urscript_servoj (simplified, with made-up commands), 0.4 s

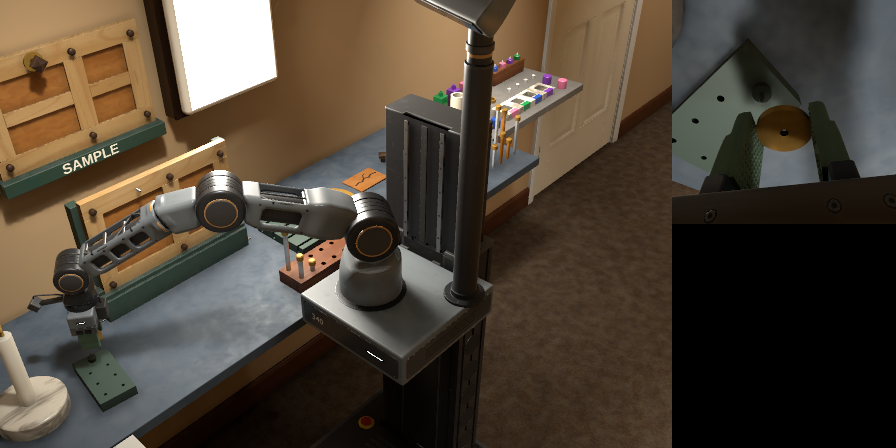R joints 36 64 53 -6 61 1, 551 -379 904, -2 -9 -100, -57 -82 9, 40. Torso joints 542. Base. Camera 969 874 1964, -57 -61 -56, -71 70 -5
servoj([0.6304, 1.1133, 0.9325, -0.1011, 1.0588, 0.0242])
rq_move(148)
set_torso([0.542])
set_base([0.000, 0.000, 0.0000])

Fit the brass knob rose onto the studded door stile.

servoj([0.6187, 0.8775, 1.2886, -0.4554, 0.8771, 0.1637])
rq_move(175)
set_base([0.000, 0.000, 0.0002])
